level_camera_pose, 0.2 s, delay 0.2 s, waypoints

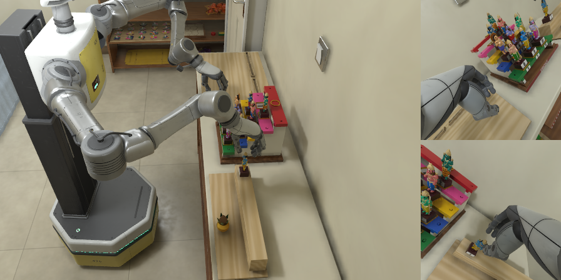R 131 845 861, 0 100 0, 100 0 6, 28, tips 15 28 134, 25 72 135, 6 72 136, -11 73 131. L 34 943 1312, 20 98 -7, -92 21 34, 27, tips 15 -29 134, 25 -72 135, 6 -73 135, -11 -73 131. Base. Camera 1045, 1 68 73, 100 -1 0
R533711465500600500600500506028t500500500i500500500m500500500r500500500 L508736578520598493408521534027t500500500i500500500m500500500r500500500 B500500500

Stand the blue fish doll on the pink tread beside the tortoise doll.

R533711466500600500600500507028t500499500i500501500 Lt500501500m500500501
